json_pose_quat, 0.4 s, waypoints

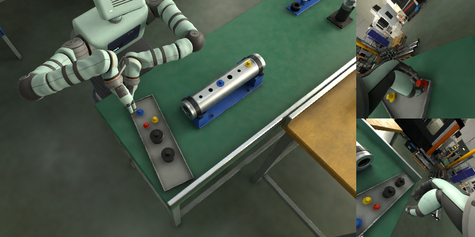R 537 -224 222, 0 0 -100, 99 -15 0, 25, tips 13 20 105, 17 58 105, 4 58 105. L 421 -174 34, 0 0 -100, -61 80 0, 17, tips 12 -25 104, 18 -53 105, 3 -55 105. Base. Camera 1072 -430 1178, -35 29 -89, 66 75 -2
{"right": {"position": [0.537, -0.224, 0.222], "rotation": [0.002, -0.758, -0.652, -0.001], "gripper": 0.025, "thumb": [0.013, 0.020, 0.105], "index": [0.017, 0.058, 0.105], "middle": [0.004, 0.058, 0.105]}, "left": {"position": [0.421, -0.174, 0.034], "rotation": [0.001, 0.320, -0.948, -0.002], "gripper": 0.017, "thumb": [0.012, -0.025, 0.104], "index": [0.018, -0.053, 0.105], "middle": [0.003, -0.055, 0.105]}, "base": [0.000, 0.000, 0.000]}

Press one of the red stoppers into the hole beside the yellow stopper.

{"left": {"position": [0.421, -0.174, 0.030], "gripper": 0.007, "thumb": [0.013, -0.027, 0.105], "index": [0.018, -0.048, 0.105], "middle": [0.003, -0.048, 0.106]}}
